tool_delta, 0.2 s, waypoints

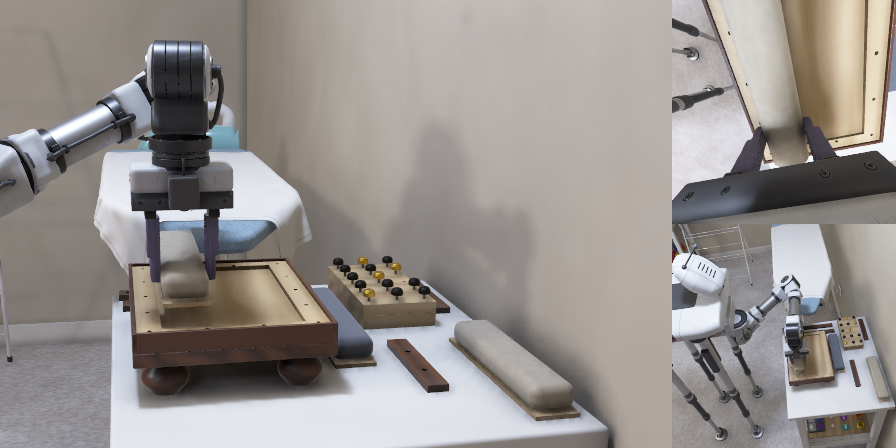R -169 260 975, 0 100 0, 97 0 24, 50. Base. Camera 384, 0 20 98, 100 -2 0

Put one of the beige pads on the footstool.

R500499507500499500490
